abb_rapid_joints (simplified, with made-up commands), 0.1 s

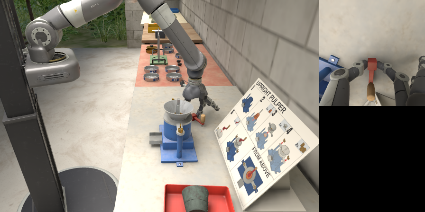R joints 13 59 -16 85 14 43 -57, 642 -246 25, 5 0 -100, 99 10 5, 20, tips 0 -22 176, 30 124 157, 0 21 178, -30 124 158. Torso joints 833. Camera 78 -1076 623, 36 80 -48, 91 -41 0
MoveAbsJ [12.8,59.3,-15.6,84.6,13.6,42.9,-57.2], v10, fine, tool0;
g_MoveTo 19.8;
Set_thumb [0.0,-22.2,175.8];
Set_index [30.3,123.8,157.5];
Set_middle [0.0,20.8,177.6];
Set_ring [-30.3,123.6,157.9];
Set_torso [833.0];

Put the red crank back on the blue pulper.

MoveAbsJ [12.7,58.6,-15.7,85.0,13.3,43.2,-57.2], v30, fine, tool0;
g_MoveTo 3.4;
Set_thumb [0.0,-0.2,165.8];
Set_index [30.3,117.2,163.0];
Set_middle [0.0,-13.2,161.6];
Set_ring [-30.3,116.6,163.8];
